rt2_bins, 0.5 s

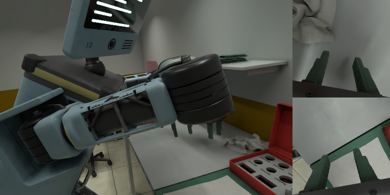R 418 -24 174, 13 6 -99, 99 -3 13, 43. L 603 151 61, 4 2 -100, -89 -45 -4, 43. Base. Camera 295 -644 466, 0 97 -24, 99 -3 -10

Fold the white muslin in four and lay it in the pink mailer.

0 128 128 128 128 128 128 156 164 131 114 126 134 151 155 128 128 128
